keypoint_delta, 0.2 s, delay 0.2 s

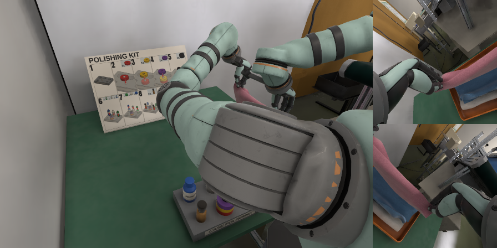R 279 352 549, 0 100 0, 89 0 46, 0, tips 13 35 103, 14 46 105, 4 44 104. L 200 338 730, 0 100 0, -83 0 -56, 0, tips 13 -31 104, 20 -41 105, 4 -42 104. Base. Camera 532, 0 58 82, 100 0 0

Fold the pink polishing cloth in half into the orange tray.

R502496501t502515494i502486494m500496498 L502496501t502482492i496512494m500503498 B500500500
